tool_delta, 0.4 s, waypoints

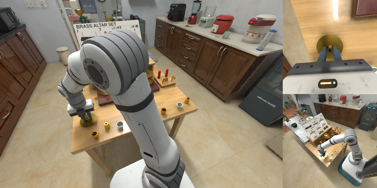R -304 526 360, 0 100 0, 93 0 36, 22. Base. Head -23 43. Camera 550, 0 68 73, 100 0 0

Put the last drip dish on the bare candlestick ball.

R500500490500500500478 B500500500
